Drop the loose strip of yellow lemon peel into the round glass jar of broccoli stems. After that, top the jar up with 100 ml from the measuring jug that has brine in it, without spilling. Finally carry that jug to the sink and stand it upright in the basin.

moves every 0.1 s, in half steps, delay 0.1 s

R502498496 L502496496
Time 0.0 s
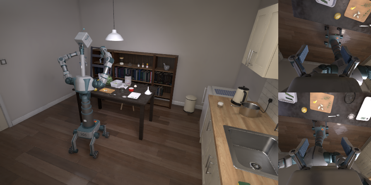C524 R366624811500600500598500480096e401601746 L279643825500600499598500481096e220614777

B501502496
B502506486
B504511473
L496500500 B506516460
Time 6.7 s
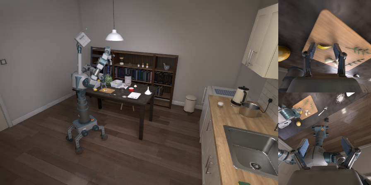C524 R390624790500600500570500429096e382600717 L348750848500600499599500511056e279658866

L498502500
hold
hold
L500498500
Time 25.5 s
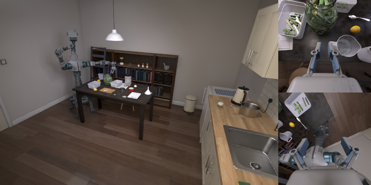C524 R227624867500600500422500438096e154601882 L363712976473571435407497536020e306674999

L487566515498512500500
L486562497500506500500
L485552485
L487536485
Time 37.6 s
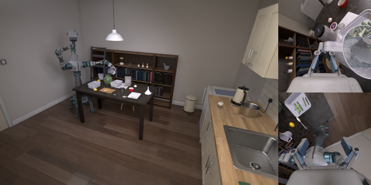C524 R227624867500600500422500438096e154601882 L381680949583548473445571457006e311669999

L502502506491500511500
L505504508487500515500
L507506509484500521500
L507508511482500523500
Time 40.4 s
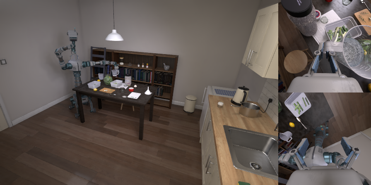C524 R227624867500600500422500438096e154600882 L398704962541570441421495439006e310671999

hold
hold
hold
hold
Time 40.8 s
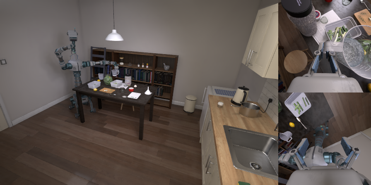C524 R227624867500600500422500438096e154600882 L398703962541570441421495439006e310671999

hold
hold
hold
hold
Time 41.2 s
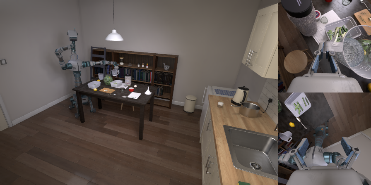C524 R227624868500600500422500438096e154600882 L398703962541570441421495439006e310671999

hold
hold
hold
hold
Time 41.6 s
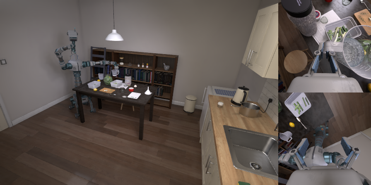C524 R227624868500600500422500438096e154600882 L398703962541570441421495439006e310671999

hold
hold
hold
hold
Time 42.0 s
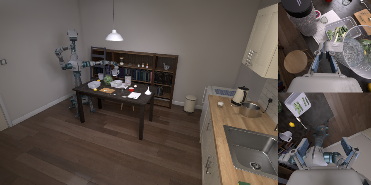C524 R227624868500600500422500438096e154600882 L398703962541570441421495439006e310671999

L494492500500500500500
L492490497502500498500
L488486497504500494500
L486482495507500490500
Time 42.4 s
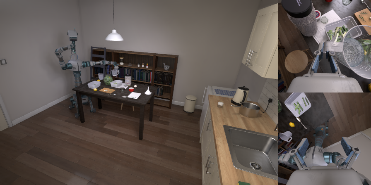C524 R227624868500600500422500438096e154600882 L397703961542570443421498439006e310671999

L483476493509500485500
L481470489511500483500
L479466488513500481500
L475462486515500481500
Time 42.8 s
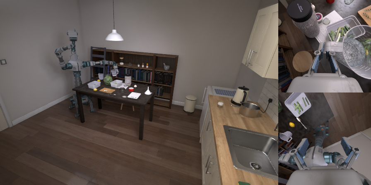C524 R227624868500600500422500438096e154600882 L395700960550569448421511439006e309671999

L473458484513500481500
L473456484513500481500
L471456484513500481500
L471458482514500479500
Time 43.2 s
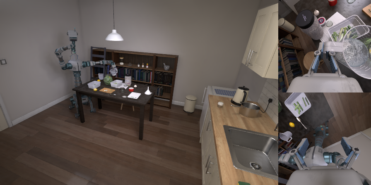C524 R227624867500600500422500438096e154600882 L391692957561566456425530441006e309670999

L471460482514500479500
L473462482513500481500
L475468484513500483500
L479474486511500483500
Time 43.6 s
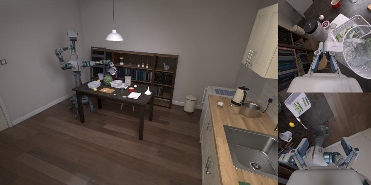C524 R227624867500600500422500438096e154600882 L385684952572559464432550447006e310669999

L483478491509500485500
L486482493509500489500
L488484493509500489500
L488486495509500489500
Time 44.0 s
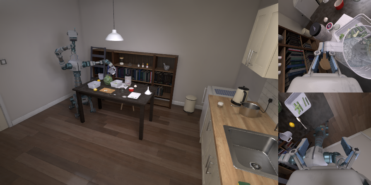C524 R227624868500600500422500438096e154600882 L382681950578554469438561451006e310669999

L488488495507500490500
L490488497507500490500
L490488495507500490500
L490488495505500492500
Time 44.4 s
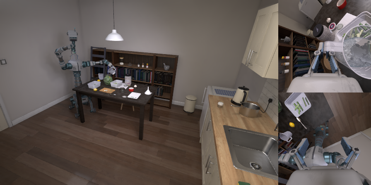C524 R227624867500600500422500438096e154600882 L381679949582549472443569455006e311669999

L492490497502500494500
L492492499502500496500
hold
L496494500
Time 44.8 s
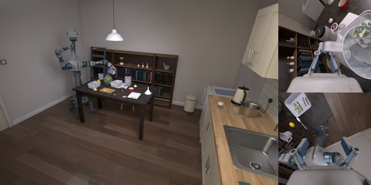C524 R227624867500600500422500438096e154600882 L380678949585546474447573457006e311669999

L500496502498500504500
L500500504493500508500
L502502506489500511500
L505504508489500515500
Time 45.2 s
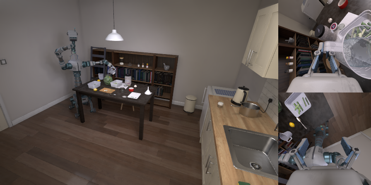C524 R227624867500600500422500438096e154600882 L380679949584548473445571456006e311669999

L509506511487502519500
L511512513482500523500
L515516515482500523500
L519520517482500523500
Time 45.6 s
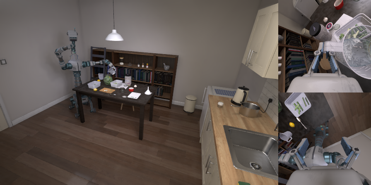C524 R227624868500600500422500438096e154600882 L383683951575557466435555448006e310670999

L521526520482500525500
L522532522482500525500
L522534522482500523500
L522534522482500523500
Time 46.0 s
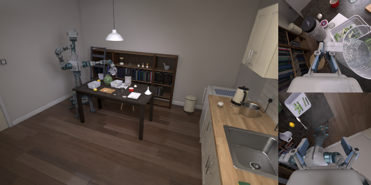C524 R227624868500600500422500438096e154600882 L388689955565564459427538443006e309670999

L521534520482500523500
L519534517482500525500
L517532515484500523500
L513530513484500521500
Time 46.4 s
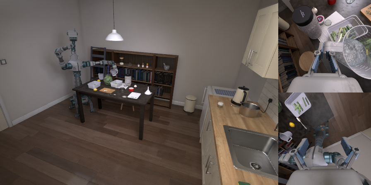C524 R227624868500600500422500438096e154600882 L394698959553569450422517440006e309671999

L509524513485500519500
L507516511487500515500
L504508506491500511500
L500502504495500508500
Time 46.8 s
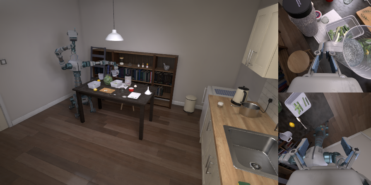C524 R227624868500600500422500438096e154600882 L397704961543570443421499439006e309672999

L498498502
hold
hold
L494492500498500502500
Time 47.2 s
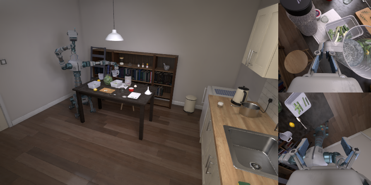C524 R227624868500600500422500438096e154600882 L398706962541570442421496439006e310672999

hold
hold
L496494502
hold
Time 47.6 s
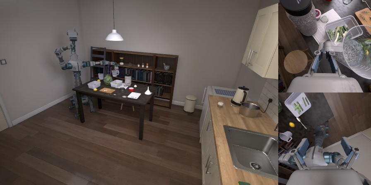C524 R227624868500600500422500438096e154600882 L398706962541570442421496439006e310672999

hold
hold
L494490506
L489488511
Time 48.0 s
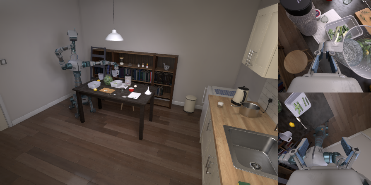C524 R227624868500600500422500438096e154600882 L398706962541570442421496439006e310672999

L484482521
L480478531498502502500
L475472542498504502500
L470468550500506502500
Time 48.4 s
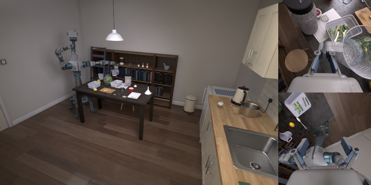C524 R227624867500600500422500438096e154600882 L396703966541570441421496439006e308672999

L466462558500506502500
L459458561498506502500
L455454561498506500500
L452452554498508500500
